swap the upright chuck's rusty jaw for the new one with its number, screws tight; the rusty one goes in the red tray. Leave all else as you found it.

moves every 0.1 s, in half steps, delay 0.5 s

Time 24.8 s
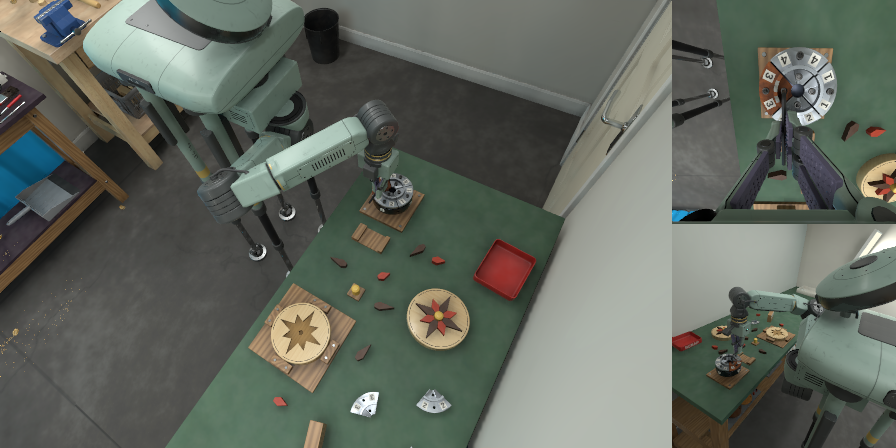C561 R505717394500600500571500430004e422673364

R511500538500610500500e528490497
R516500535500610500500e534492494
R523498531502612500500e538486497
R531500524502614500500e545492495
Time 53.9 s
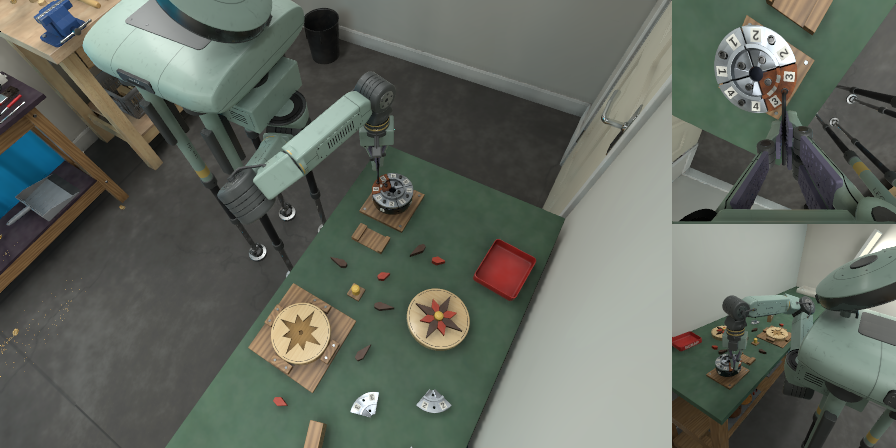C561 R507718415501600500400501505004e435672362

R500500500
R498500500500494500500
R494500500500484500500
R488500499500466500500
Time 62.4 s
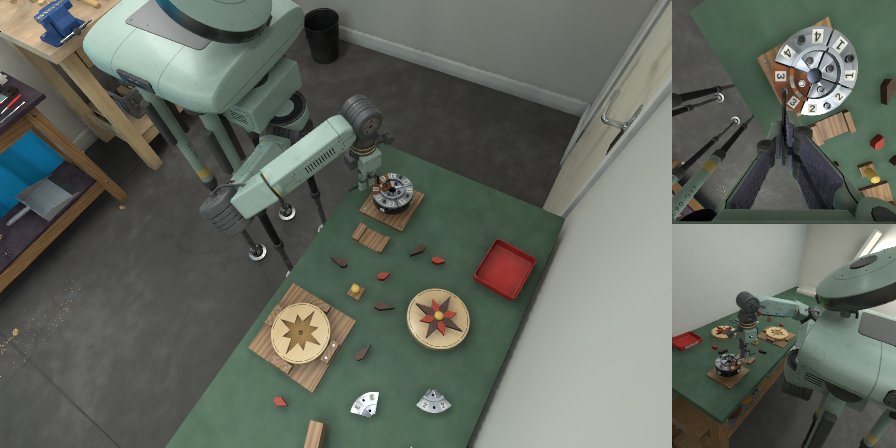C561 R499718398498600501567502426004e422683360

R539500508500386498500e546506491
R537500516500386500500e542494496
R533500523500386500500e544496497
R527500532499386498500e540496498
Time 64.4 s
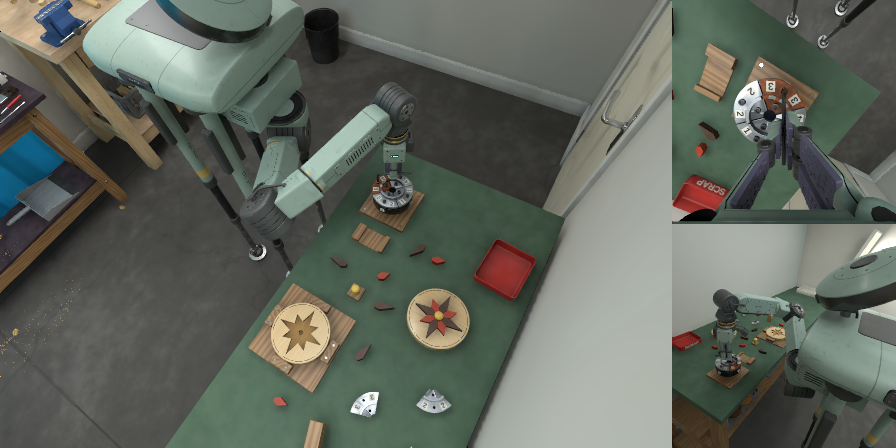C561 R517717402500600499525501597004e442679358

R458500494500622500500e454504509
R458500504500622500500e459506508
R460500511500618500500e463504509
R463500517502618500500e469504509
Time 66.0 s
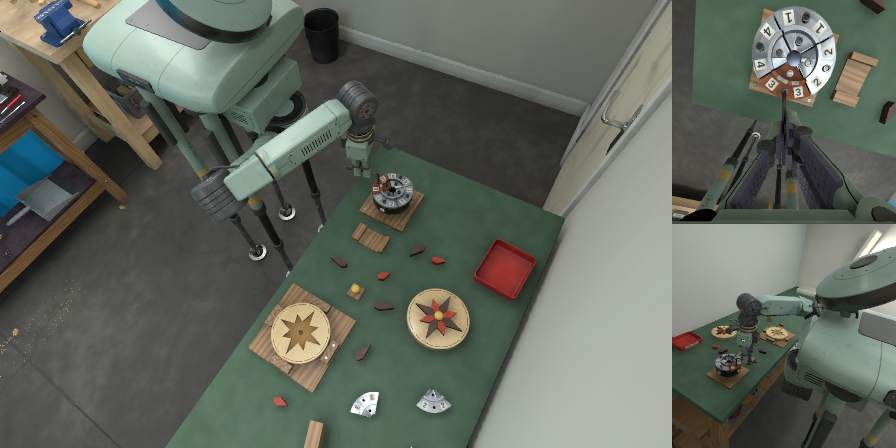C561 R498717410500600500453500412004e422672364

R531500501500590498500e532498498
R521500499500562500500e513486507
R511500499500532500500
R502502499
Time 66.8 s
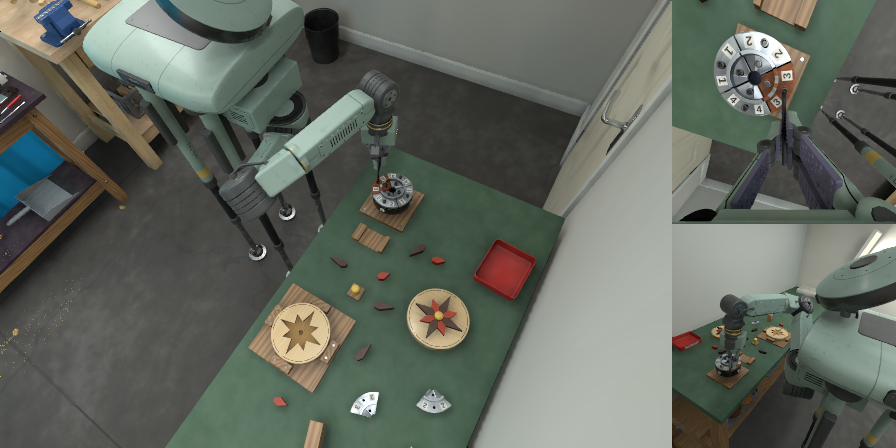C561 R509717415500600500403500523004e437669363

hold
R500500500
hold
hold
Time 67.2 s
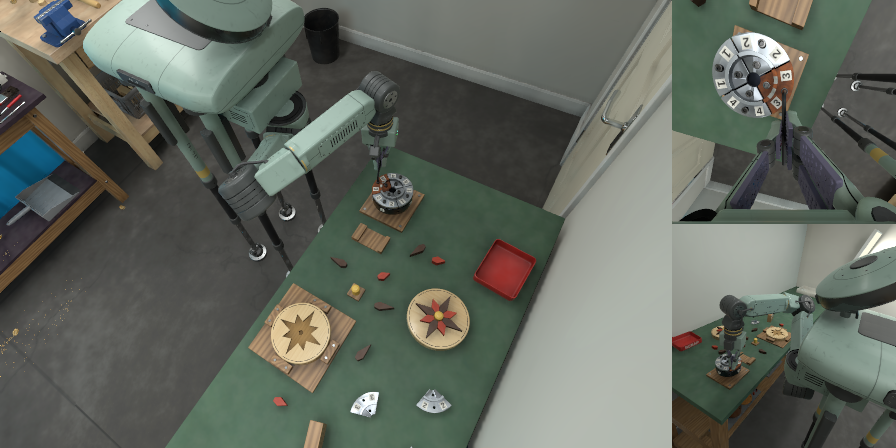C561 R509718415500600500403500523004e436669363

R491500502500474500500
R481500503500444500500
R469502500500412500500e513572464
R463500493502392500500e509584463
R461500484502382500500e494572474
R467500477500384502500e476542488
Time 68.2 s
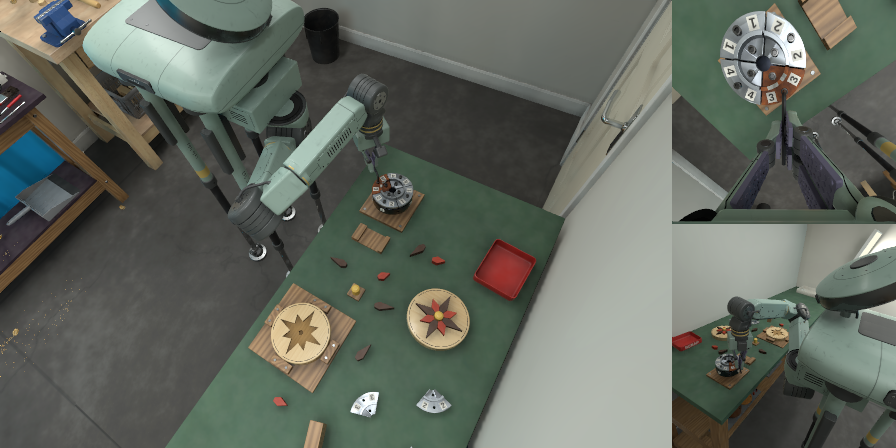C561 R502718414501600501414501449004e437685356

R501500461498390500500e462484511
R510500461498390500500e466472514
R517500465498390500500e471460517
R525500467498388500500e484462515
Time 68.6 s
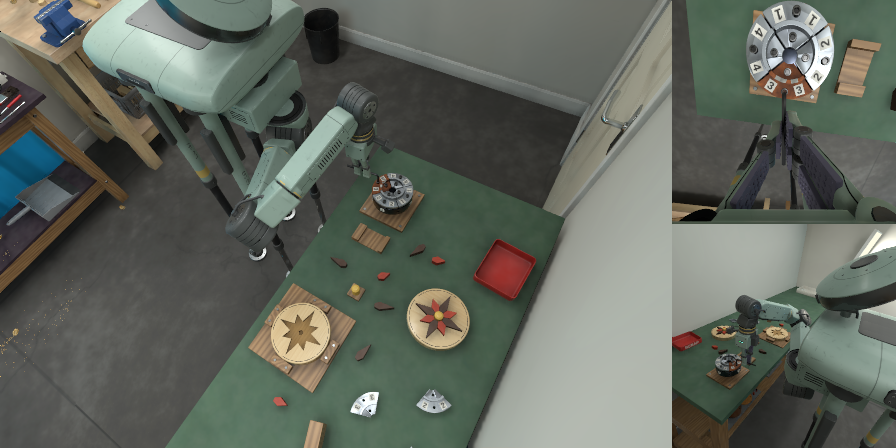C561 R497718407500600501478501402004e432693355

R530500472499384498500e496460516
R536500480499384498500e508468508
R540500487499380498500e526478502
R542500496499380498500e533486498
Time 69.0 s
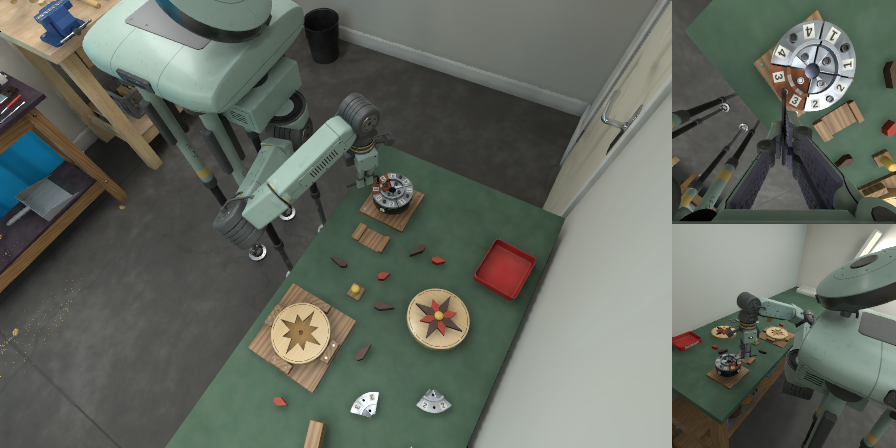C561 R498718399499600501553502415004e425689357

R544500505500378498500e548502491
R542500515500378498500e549502492
R538500522500380498500e550508490
R532500531500378498500e547502495
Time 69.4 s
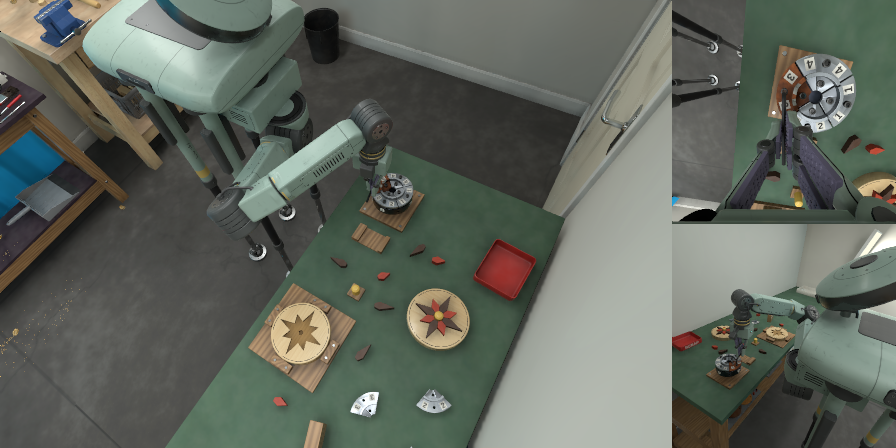C561 R505718395498600500599502484004e427682359

R524500537500378498500e542500498
R515500539500380498500e538506497
R507500539500388498500e541524492
R500502533502406500500e535524492
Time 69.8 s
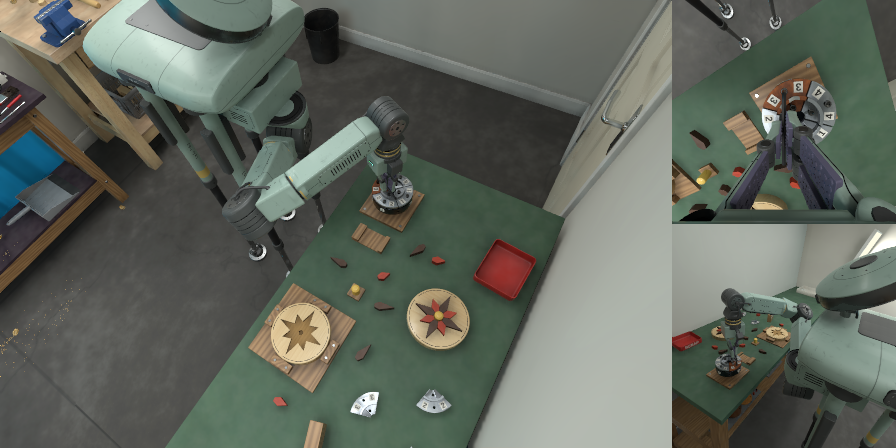C561 R514718397499600499576501565004e437682357

R496500524502432500500e512500501
R497496514500464498500e497486505
R500492502500496498500e492484506
R503492486502534500500e485478509
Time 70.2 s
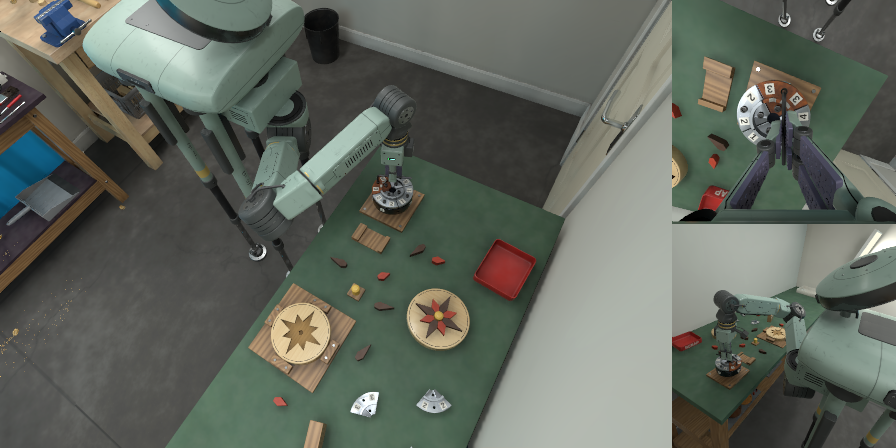C561 R517718405500600499501501600004e446683356

R504494474502568500500
R499496465500596500500e464470514
R491498461500612500500e452464519
R485500461500618500500
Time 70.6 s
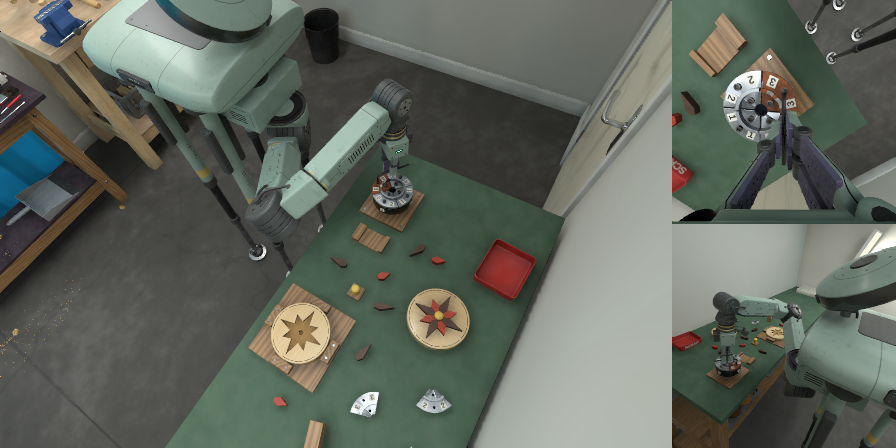C561 R517717408501600499471501596004e447682356

R474500465500622500500e446474519
R468500471500620500500e455500507
R464502479500620500500e452498511
R460500486500620500500e451498513
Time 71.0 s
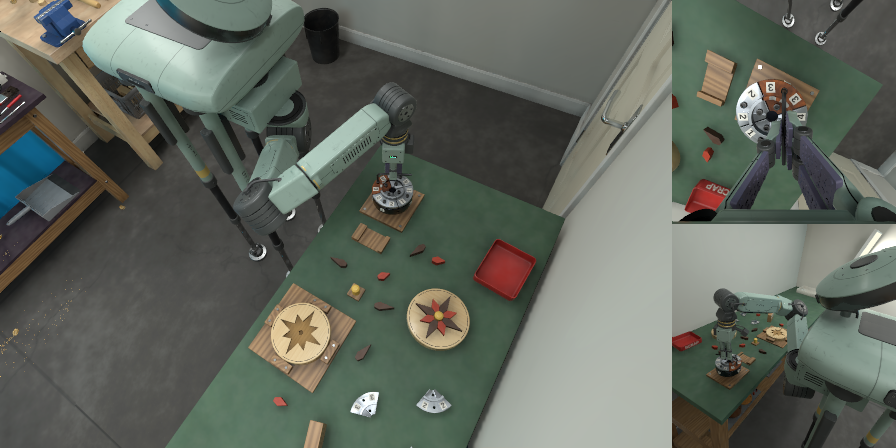C561 R517717402500600499532500595004e440676359

R455498497500624500500e454506509
R457500506502620500500e462512505
R460500513501622502500e467508506
R466500520501618502500e471500509
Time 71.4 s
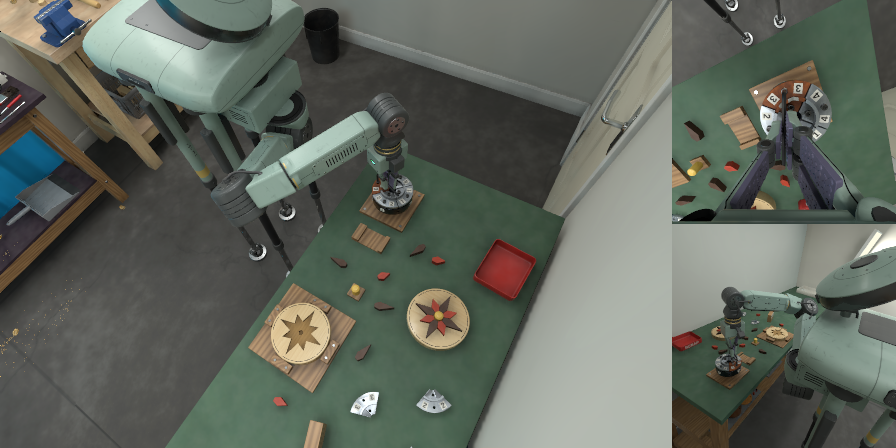C561 R511717395500600499593500537004e429673362

R470500528500616500500e480504505
R477500533500616500500e486498505
R484500537500614500500e500496502
R492500539502614500500e511496499
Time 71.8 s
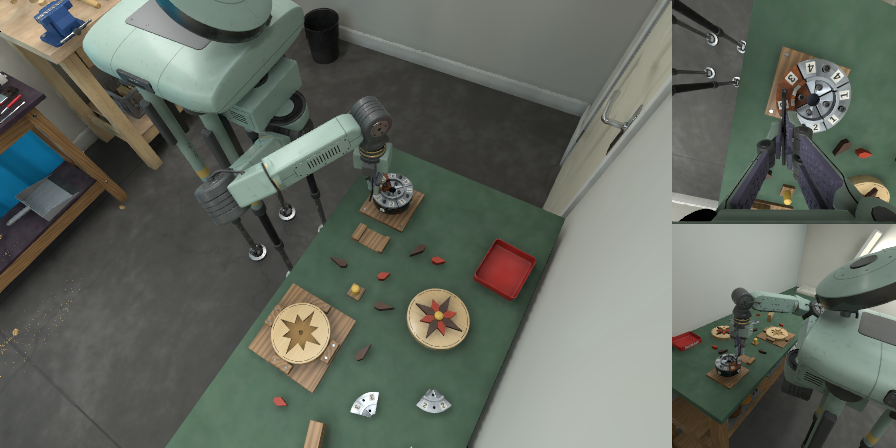C561 R502717396499600500588500452004e420674364

R500500539502612500500e520498495
R509500539502614500500e531494493
R517500537500612500500e537490493
R525500533500614500500e543486494
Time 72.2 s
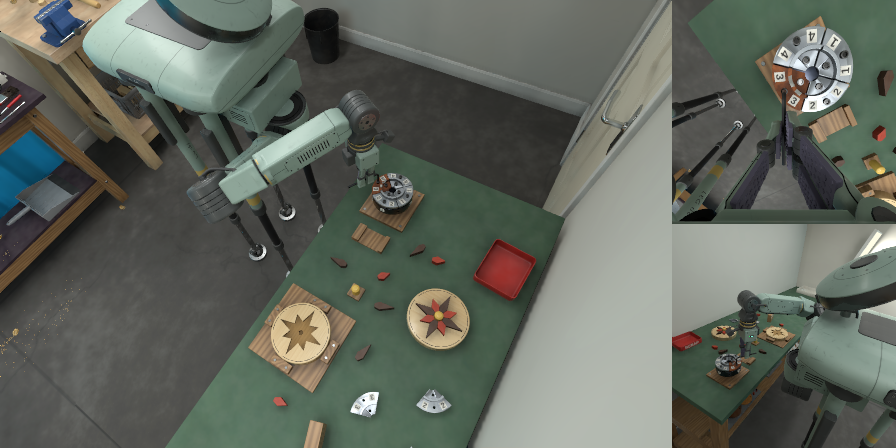C561 R497717402500600500524500403004e417674365

R531500526500614500500e545488493
R536500521500620500500e553498486
R538500512500618498500e555508485
R538500505500608498500e551512486
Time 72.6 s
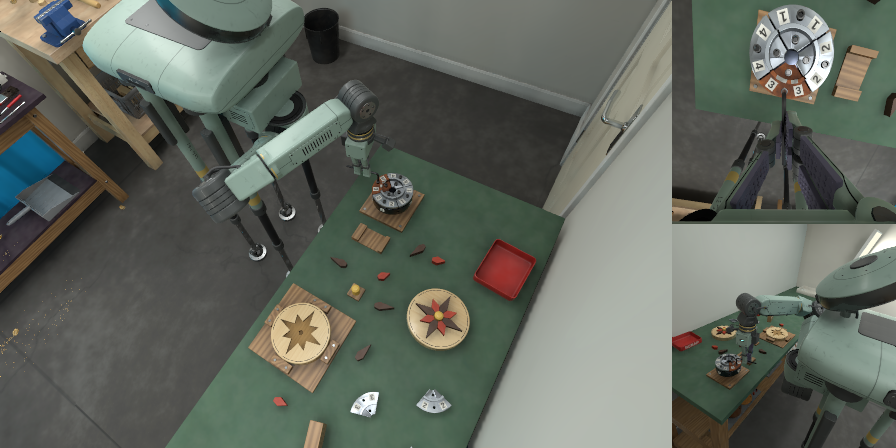C561 R498717411500600500446500416004e422672364

R531500500500586498500e527492500
R519502499500556500500e506482510
R507502498500524500500
hold
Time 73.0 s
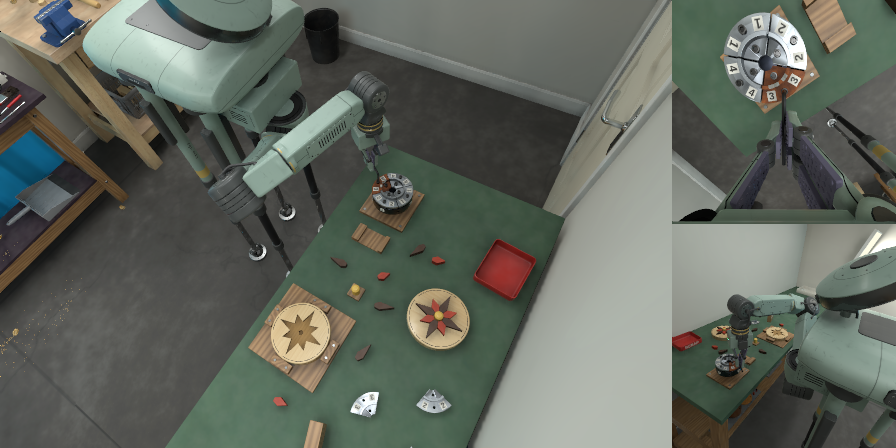C561 R505717415500600500401500484004e433671362

R500504500
R500506500
R500506500
hold
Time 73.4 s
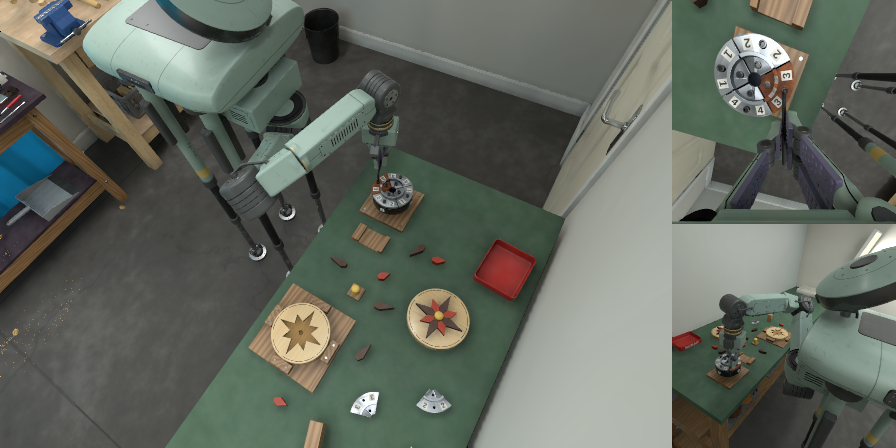C561 R510717415500600500403500526004e437669363

R500502500
hold
hold
R491500502500476500500
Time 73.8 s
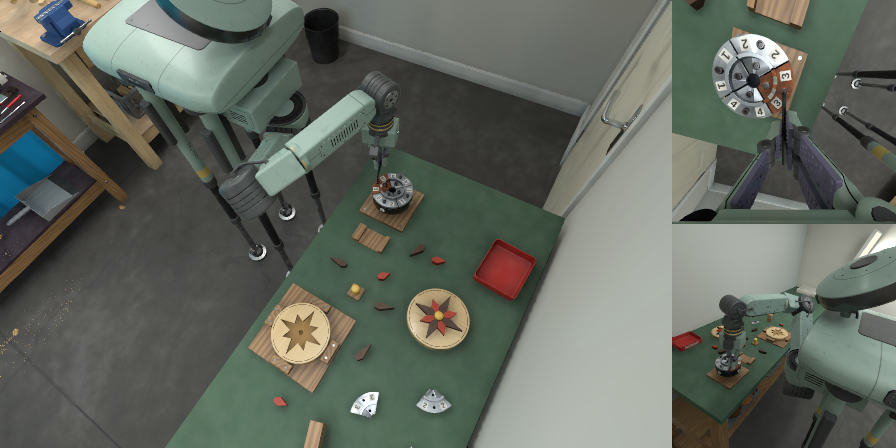C561 R510718415500600500404500526004e437670363

R481500503500448500500
R471500501500418500500
R464500495500398500500
R464500487500392500500e484546484
R466500479500388502500e459516498
R469500474500390502500e447502507
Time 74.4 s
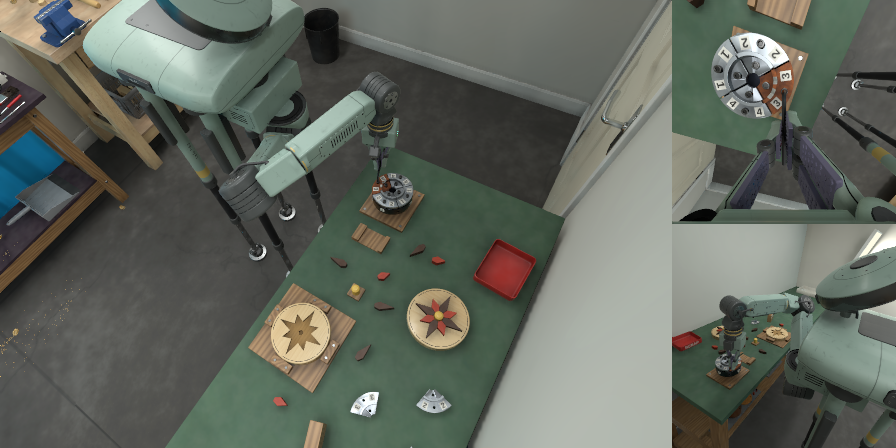C561 R508718415500600500401501516004e437673361

R477500467500388502500e448496512
R482500465498388501500e451494513
R491500461498388500500e457490514
R498500460498388500500e466492512
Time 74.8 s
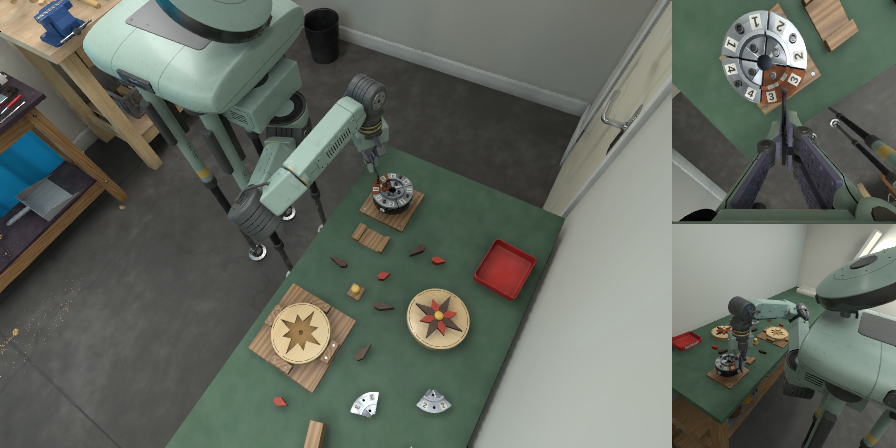C561 R501718414501600501415501447004e434683357

R506500460498386500500e482496508
R516500463498388500500e495496503
R521500466498386500500e503490503
R528500470498386500500e516496496
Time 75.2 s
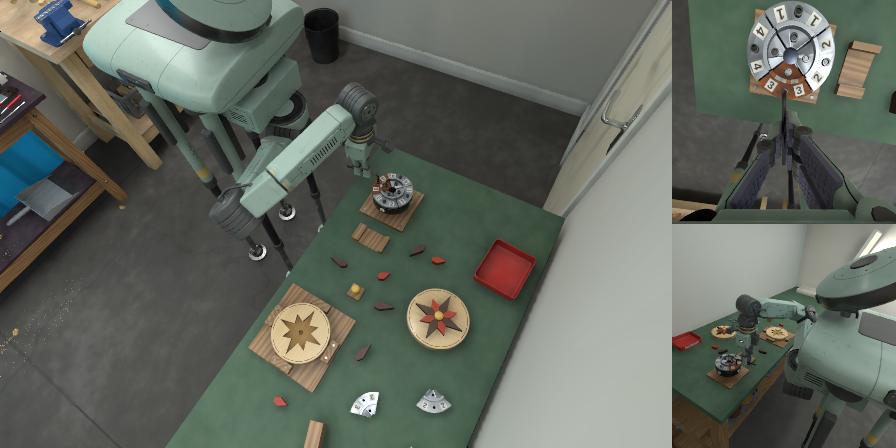C561 R497718407500600501479501402004e423683359

R533500477499388498500e527504492
R537500484499386498500e531498493
R539500491500386498500e539502491
R541500500500388500500e544500490
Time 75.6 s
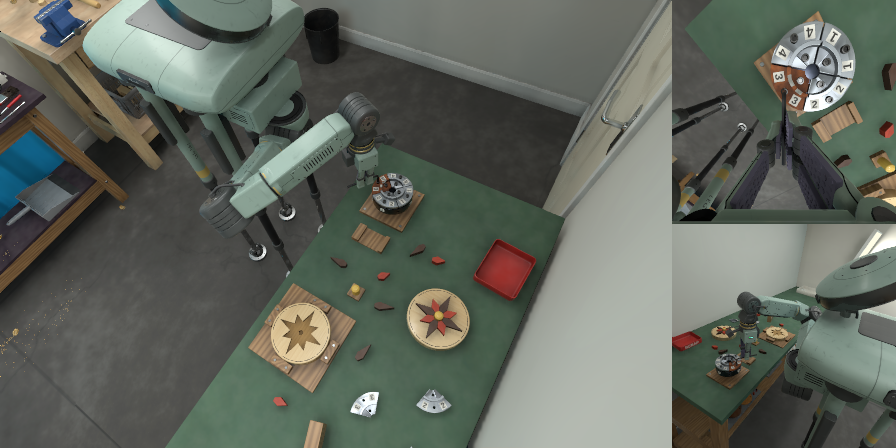C561 R498718399499600501557502418004e421682360

R539500508500388498500e543498494
R535500517499390498500e543504492
R532500522500390498500e540498496
R528500530500388500500e545504495
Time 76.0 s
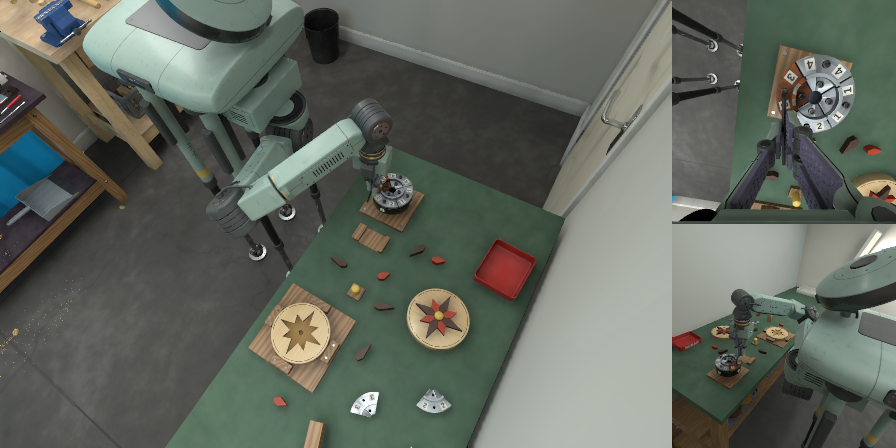C561 R505718395499600500599501485004e428682358

R522500534500388500500e538500497
R513500538500386498500e538512495
R507500539502390500500e527502499
R500500533502406500500e521506497
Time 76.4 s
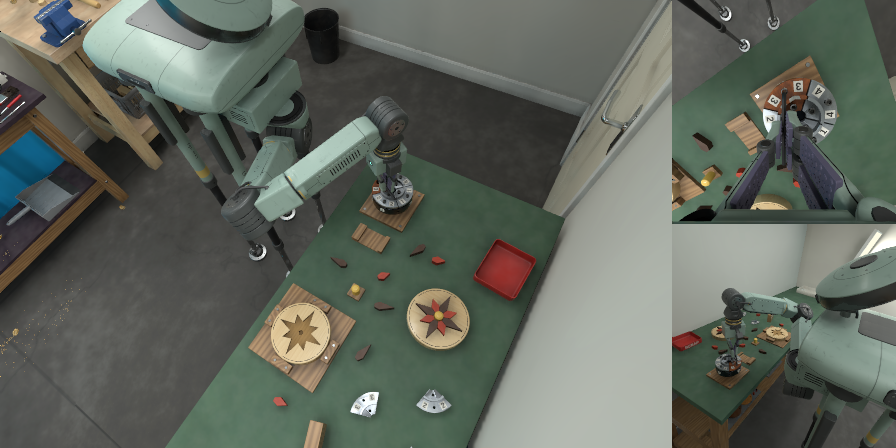C561 R513718397499600499580501560004e438682357

R496500524502432500500e518514494
R497496514502460500500
R500492502502492500500
R502492490500530500500
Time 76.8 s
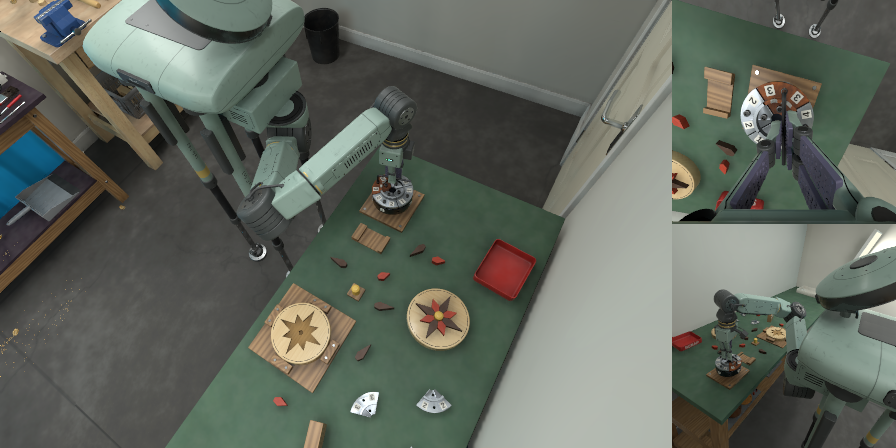C561 R517718404500600498511502599004e446682357

R503494478500562500500
R500498467500590500500
R494498459500610500500
R485500459500618500500
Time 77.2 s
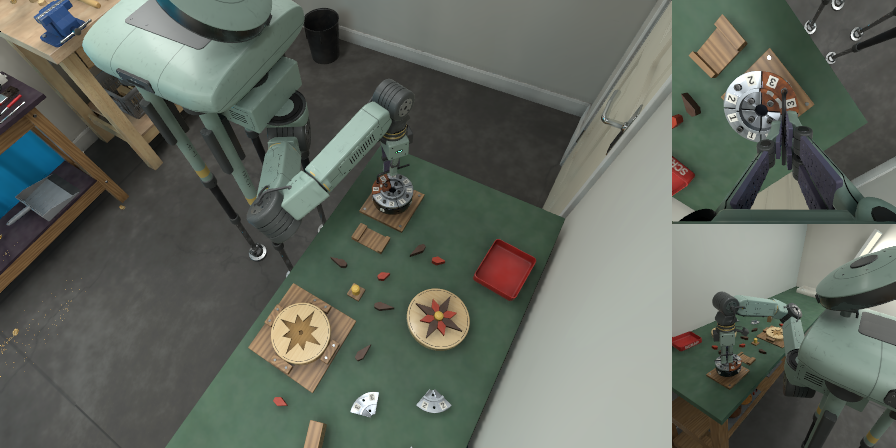C561 R517718408500600499469501595004e448684356

R478500464500622500500e444472519
R470500470500622500500e444484517
R465500477500620500500e450498510
R458500485500622500500e450502510
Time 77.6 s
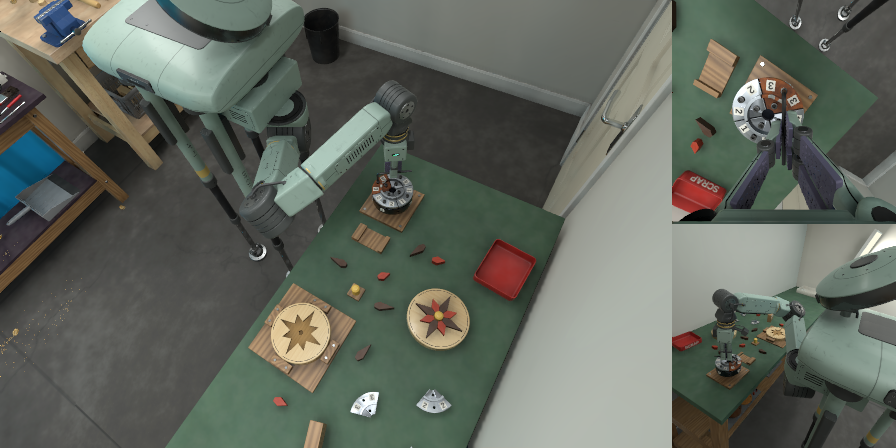C561 R517717403500600499518501598004e441677359

R458500496500620500500e454504509
R458500504500622502500e458502510
R460498513500620502500e465504508
R462500519500620500500e469506507
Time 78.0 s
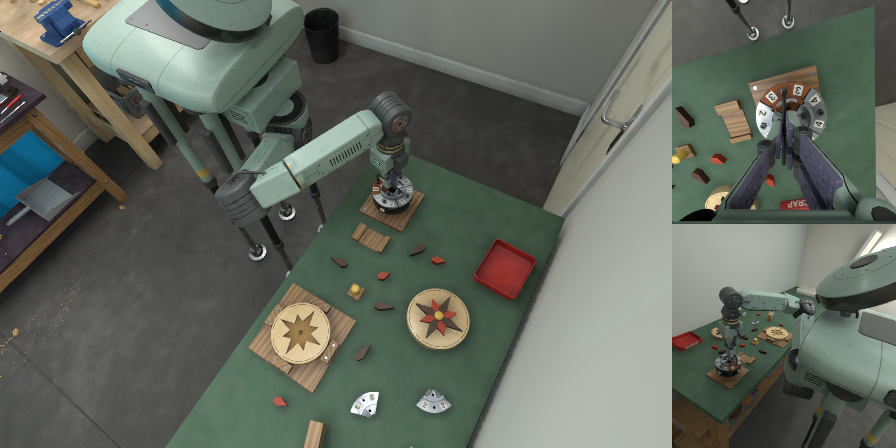C561 R512717396499600500587501550004e429673362

R468500527500618500500e476506504
R476500531502616500500e489504503
R484500537502614500500e497496503
R492500539502616500500e506492501
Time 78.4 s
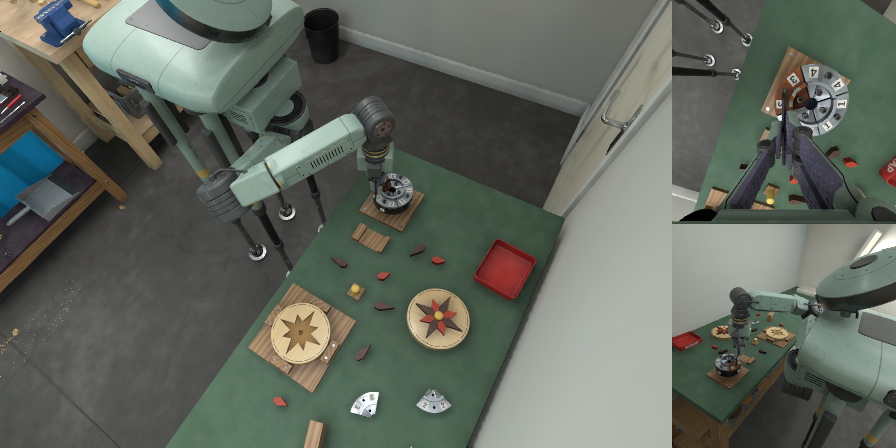C561 R503716395499600500594501466004e420673364

R498500543500618500500e517492498
R508500541500616500500e528492495
R516500537500614500500e537490493
R523500533502616500500e543488494
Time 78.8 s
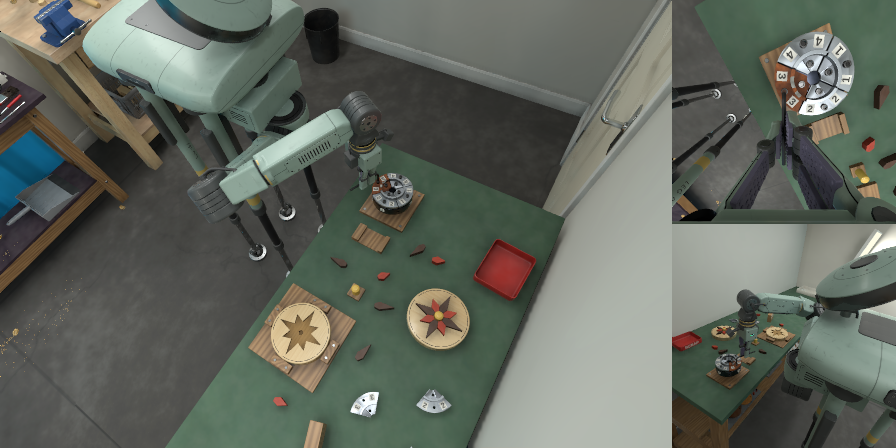C561 R497716401500600500538500408004e417674365

R531500526502616500500e545490493
R536500521500618498500e555500487
R540500514500618498500e560510484
R538500505500608498500e553514484
